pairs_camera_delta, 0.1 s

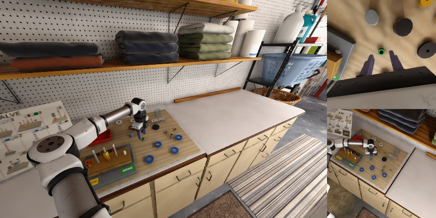R -137 167 706, -1 86 51, 37 -47 80, 43. Base. Camera 557, 0 -86 -51

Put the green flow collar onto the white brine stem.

position x=-1 y=+11 z=+7 | base forward=+0 left=+0 turn_left=+0.0
